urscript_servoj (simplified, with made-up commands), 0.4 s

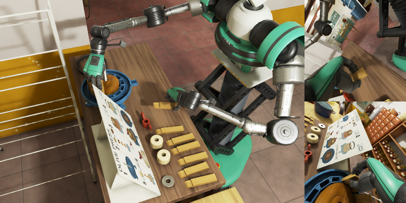R joints 72 28 -49 63 73 -71 -29, 656 -146 170, 2 -1 -100, 64 77 1, 13, tips 14 32 125, 24 60 126, 7 61 126, -10 43 56, -22 42 51. L joints 40 45 -50 114 90 -65 -68, 384 32 81, 17 -24 -95, 35 92 -17, 24, tips 15 -28 124, 23 -67 126, 6 -67 125, -10 -43 56, -22 -42 51. Torso joints 270. Base. Camera 877 710 1018, -33 -59 -74, -88 47 2
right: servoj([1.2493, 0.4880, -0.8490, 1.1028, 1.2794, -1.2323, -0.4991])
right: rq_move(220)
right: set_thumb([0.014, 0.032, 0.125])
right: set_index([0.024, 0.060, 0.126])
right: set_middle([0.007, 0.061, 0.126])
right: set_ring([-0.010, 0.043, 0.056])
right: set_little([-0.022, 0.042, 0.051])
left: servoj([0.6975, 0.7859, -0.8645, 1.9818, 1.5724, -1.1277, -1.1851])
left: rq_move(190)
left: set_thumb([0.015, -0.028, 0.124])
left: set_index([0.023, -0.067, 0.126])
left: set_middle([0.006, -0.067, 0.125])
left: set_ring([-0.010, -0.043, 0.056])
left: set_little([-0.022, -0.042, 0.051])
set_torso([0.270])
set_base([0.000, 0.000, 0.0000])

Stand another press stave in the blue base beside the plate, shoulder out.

right: servoj([1.2837, 0.4889, -0.8378, 1.1111, 1.2894, -1.2771, -0.4937])
right: rq_move(192)
right: set_thumb([0.015, 0.027, 0.125])
right: set_index([0.024, 0.067, 0.126])
right: set_middle([0.007, 0.066, 0.126])
right: set_ring([-0.010, 0.041, 0.060])
right: set_little([-0.022, 0.041, 0.054])
left: servoj([0.6691, 0.6923, -0.7700, 1.8694, 1.7908, -1.1446, -1.6912])
left: rq_move(229)
left: set_thumb([0.016, -0.035, 0.123])
left: set_index([0.023, -0.063, 0.125])
left: set_middle([0.006, -0.064, 0.124])
left: set_ring([-0.010, -0.044, 0.056])
left: set_little([-0.021, -0.042, 0.051])
set_base([0.000, 0.000, 0.0001])
